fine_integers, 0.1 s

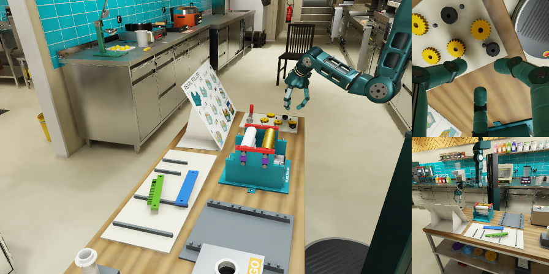R 434 102 117, 9 4 -100, -98 18 -8, 40, tips 0 -28 153, 24 14 153, -25 14 152. Base. Camera -515 922 603, 81 -35 -47, -41 -91 -3
43398,10174,11694,-19538,23431,-372,3969,0,-2795,15257,2441,1409,15265,-2451,1415,15209,0,0,0

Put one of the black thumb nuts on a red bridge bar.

42148,9526,8767,-20017,23975,-77,4003,0,-2833,15251,2440,1436,15260,-2451,1442,15204,0,0,1
